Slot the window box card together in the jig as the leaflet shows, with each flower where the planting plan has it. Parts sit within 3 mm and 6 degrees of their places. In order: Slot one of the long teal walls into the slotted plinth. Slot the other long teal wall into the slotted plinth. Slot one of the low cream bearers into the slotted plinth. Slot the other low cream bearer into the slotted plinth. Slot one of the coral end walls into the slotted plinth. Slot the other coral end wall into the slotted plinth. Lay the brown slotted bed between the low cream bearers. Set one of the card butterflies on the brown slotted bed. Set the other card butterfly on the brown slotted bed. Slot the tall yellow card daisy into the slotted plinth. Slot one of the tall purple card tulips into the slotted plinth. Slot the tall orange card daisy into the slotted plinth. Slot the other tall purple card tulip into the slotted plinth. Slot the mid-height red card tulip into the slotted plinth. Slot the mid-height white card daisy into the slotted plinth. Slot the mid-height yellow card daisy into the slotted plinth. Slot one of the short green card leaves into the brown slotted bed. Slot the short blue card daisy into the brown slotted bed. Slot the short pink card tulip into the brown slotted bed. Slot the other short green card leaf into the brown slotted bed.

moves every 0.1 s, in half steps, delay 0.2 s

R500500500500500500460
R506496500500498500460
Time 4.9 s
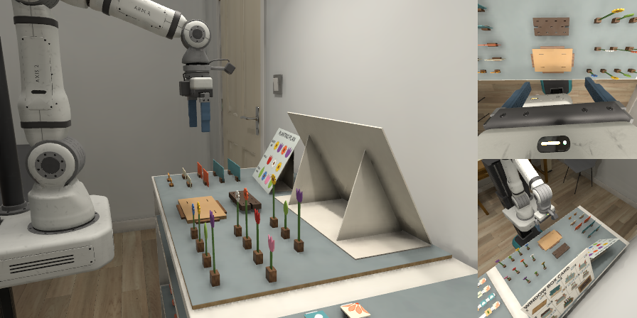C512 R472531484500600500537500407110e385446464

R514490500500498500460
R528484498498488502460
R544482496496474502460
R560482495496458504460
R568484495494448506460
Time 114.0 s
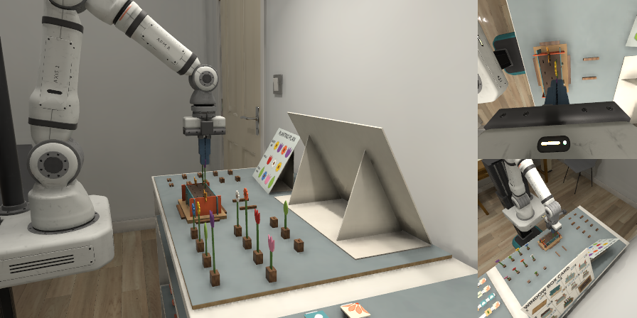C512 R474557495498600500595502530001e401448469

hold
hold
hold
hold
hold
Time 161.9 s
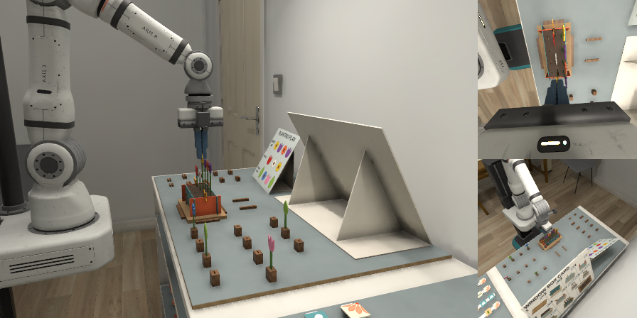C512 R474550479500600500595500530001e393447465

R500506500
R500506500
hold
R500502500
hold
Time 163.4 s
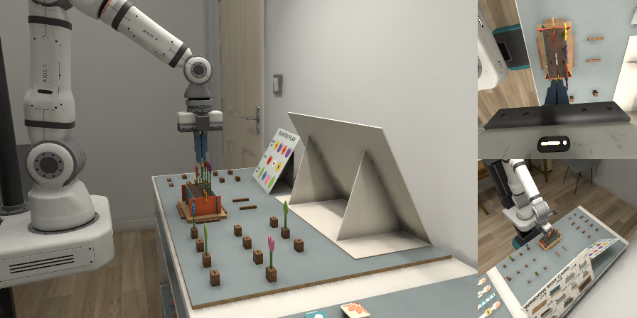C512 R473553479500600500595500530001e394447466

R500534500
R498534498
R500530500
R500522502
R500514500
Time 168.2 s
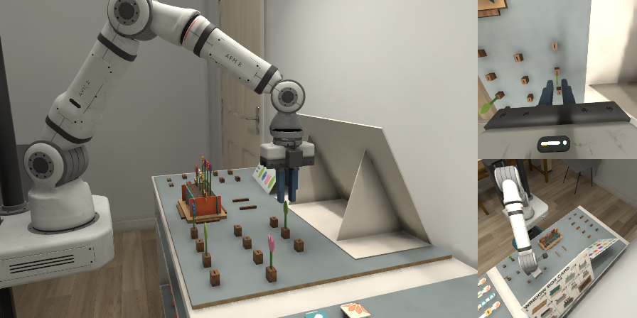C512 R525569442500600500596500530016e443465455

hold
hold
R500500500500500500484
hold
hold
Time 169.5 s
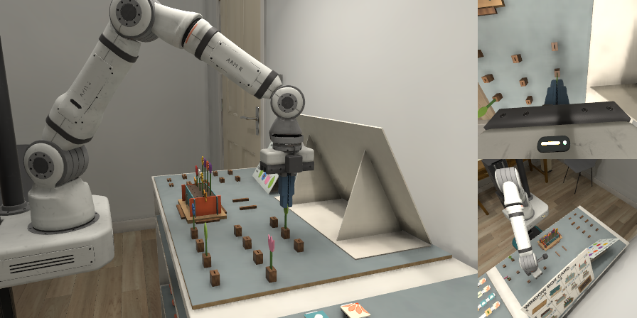C512 R525571442500600500596500530001e444466455

R500464500
R496470502
R484476506
R466478512
R442478521
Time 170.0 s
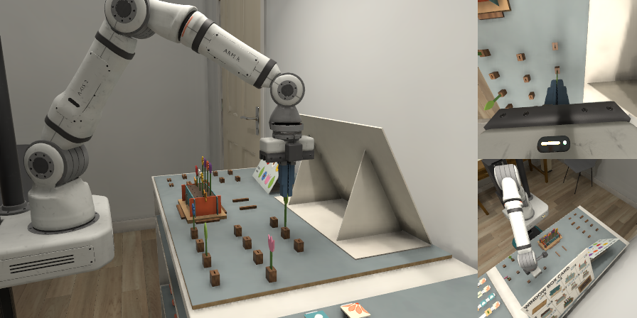C512 R524564442500600500596500530001e442464455

R420478531
R398478539
R384478543
R378478545500500500500
R379478549
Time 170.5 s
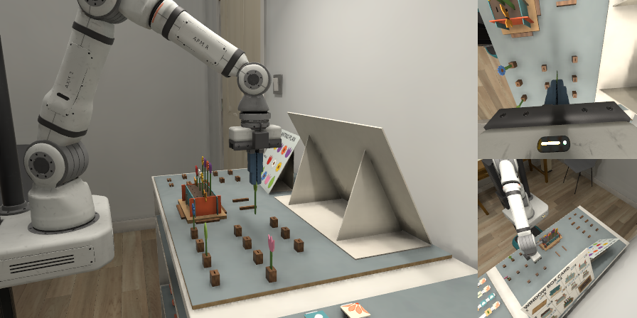C512 R504558450501600500596500530001e426455459

R387476559
R397476573502500500500
R417476593
R435478607
R453480614
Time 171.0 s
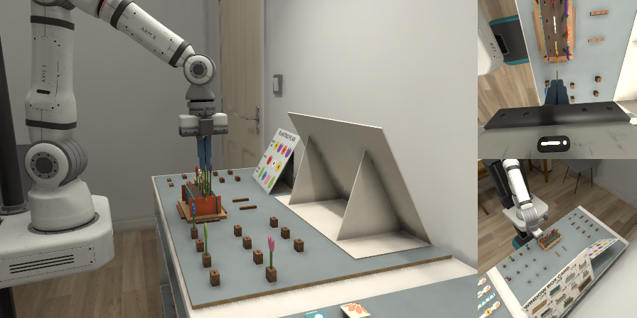C512 R475552466502600500596498529001e396447464

R465484614
R473496602
R481510586
R487524558
R494530534
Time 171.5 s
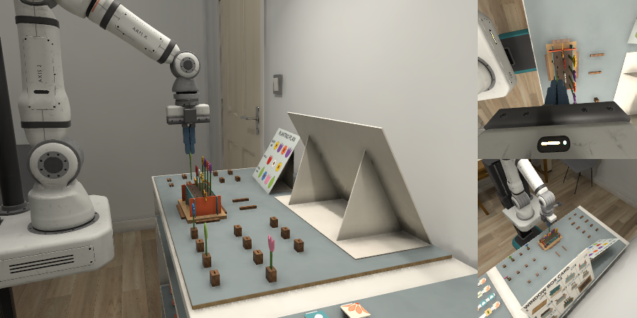C512 R464549493502600500596499530001e386446464

R498524514
R500514506
hold
hold
hold
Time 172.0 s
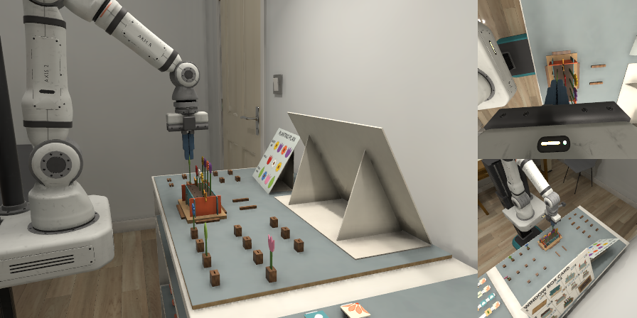C512 R462555500501600500596499529001e390446466

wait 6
R500502500
R500506500
R500506500
R500506500
R500506500
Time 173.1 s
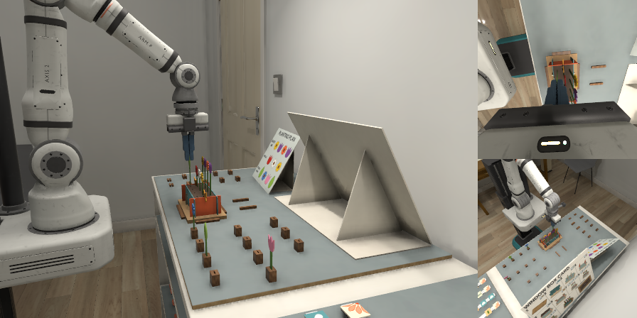C512 R462555500501600501596499530001e390446466

hold
R500502500
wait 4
R498502500
R498506500
R500514498
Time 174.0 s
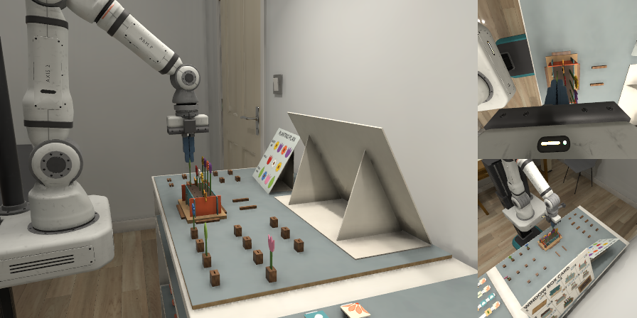C512 R462557500501600501596499530001e391447467

R500520498
R500528500500500498500
R500534502
R500536500
R500530500
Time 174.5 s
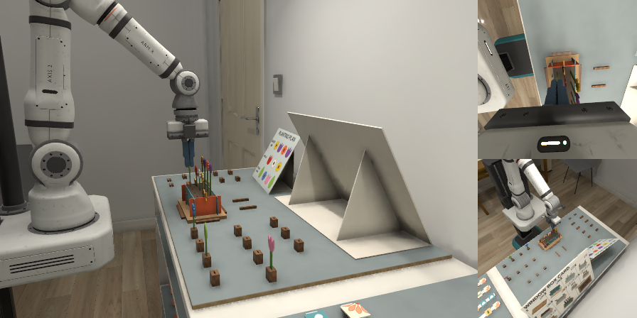C512 R462561500502600501596498530001e393447468

R500522500
R500514500
hold
hold
hold
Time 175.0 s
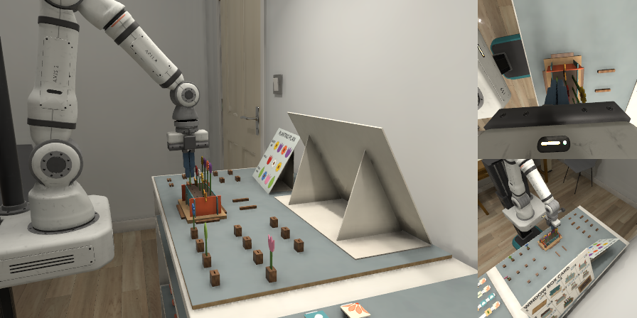C512 R462568500502600501596498530001e398447470

R500500500500500500510
R500500500500500500507
hold
hold
R500494500
R500484500
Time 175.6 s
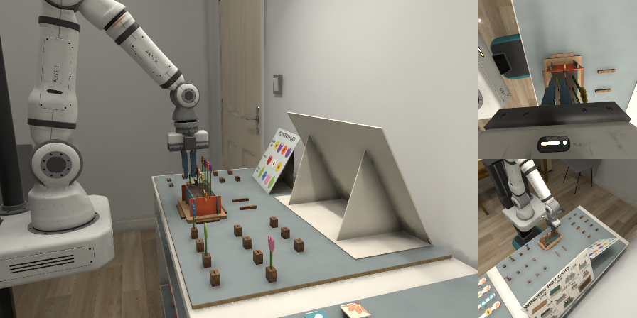C512 R462568500502600501596498530007e398447470

R500478500
R500478500
R502480492
R504480478
R506478456500500502510
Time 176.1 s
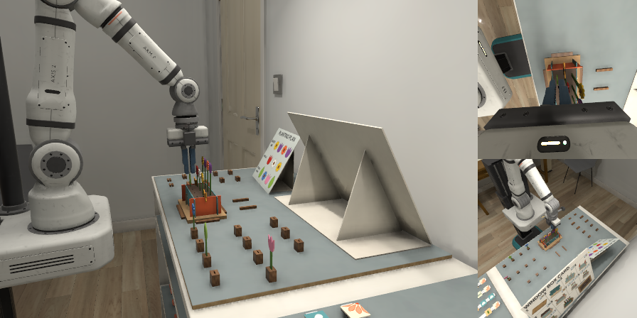C512 R462564500502600501596498530006e396447469

R511476430
R515474406
R519474388
R519474378
R521474374
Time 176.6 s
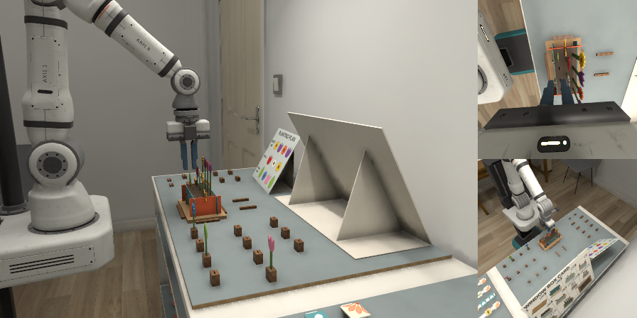C512 R465558486501600501596499530016e390446465

R519480376
R519496380496500502500
R517522400
R513548432
R506558462
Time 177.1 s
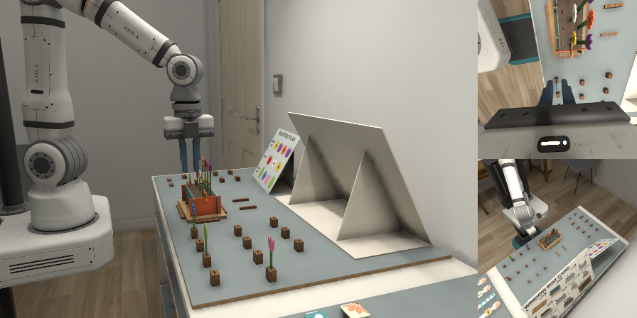C512 R470553454501600501596499529016e391446464

R502554482
R500538492
R500520498
R500508500
hold
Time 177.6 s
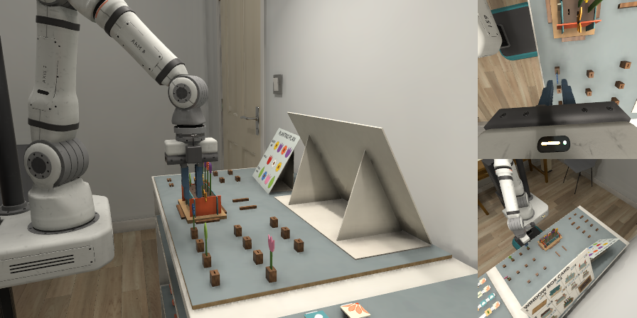C512 R472566443500600500596500530016e402448460

hold
hold
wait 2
R498514500
R498526500
R500528500
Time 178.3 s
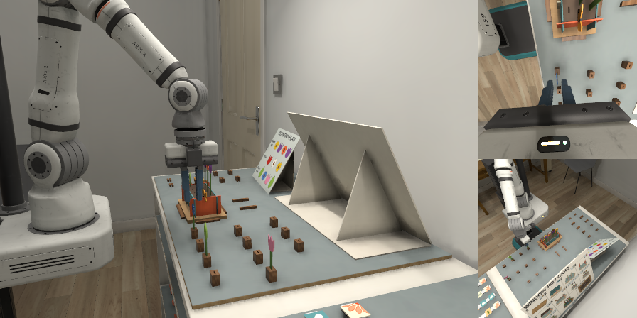C512 R472567443500600500596500530016e403448460

R502518500
R500510502
hold
R500500500
R500498498500500500484
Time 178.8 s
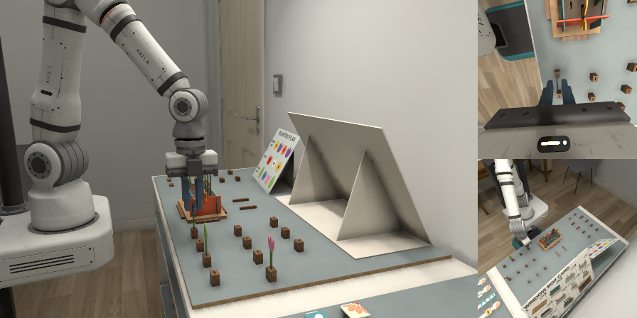C512 R472572444500600500596500530016e407449459

hold
R500500500
hold
hold
hold
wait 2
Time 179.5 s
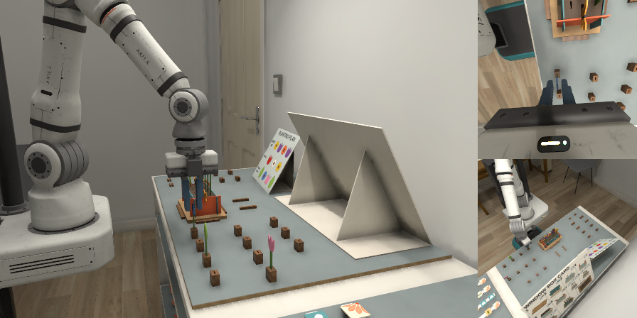C512 R472572443500600500596500530015e407449459

hold
hold
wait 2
R500484500
R500470500
R500466500
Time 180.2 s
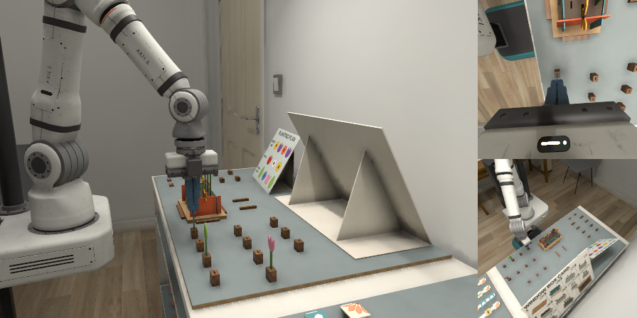C512 R472572443500600500596500530001e407449459

R500468502
R500466506
R498460514
R494456540
R489456570
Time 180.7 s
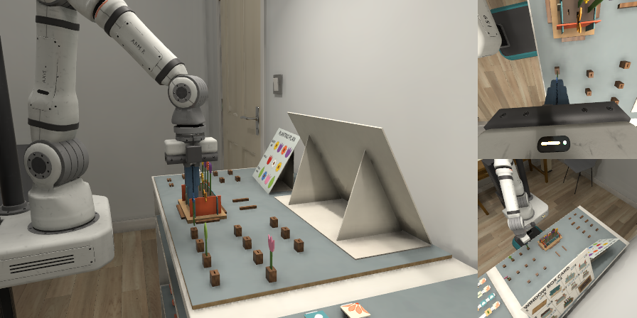C512 R472564444500600500596500529001e400447461

R485466600
R485476618502500498500
R485484624
R483488620
R485496604
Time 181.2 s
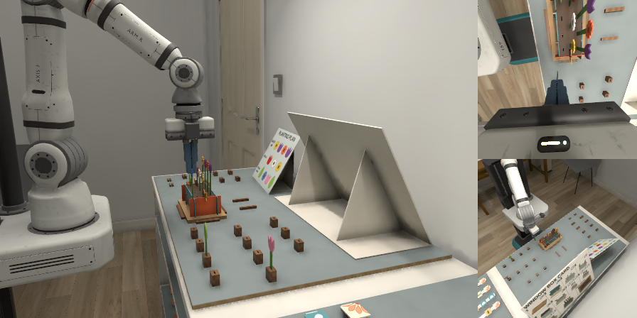C512 R469554464501600499596499530001e389446464

R489504586
R491512564
R494518544
R498516522
R500512508
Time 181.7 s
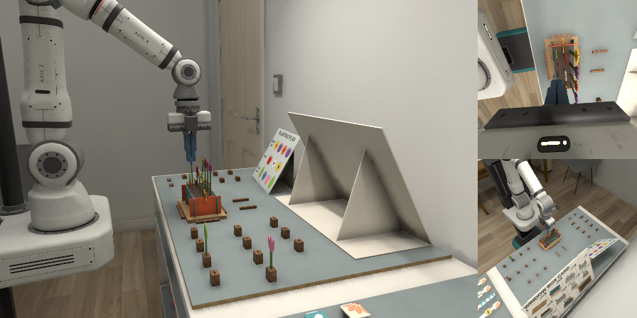C512 R465554489501600500596499530001e388446465

hold
hold
hold
hold
hold
hold
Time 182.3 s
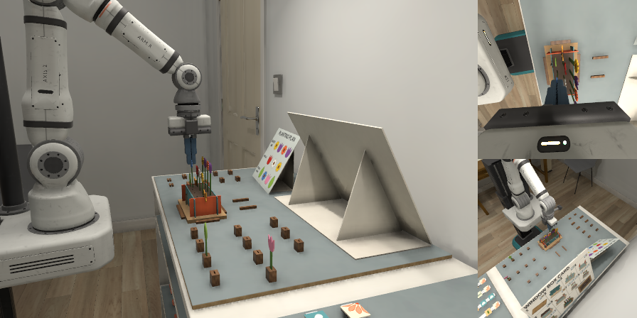C512 R465556492501600501596499530001e390446466

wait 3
R498504500
R498506498
R498506498
R500504500
R500504500
R502504500
R500506500
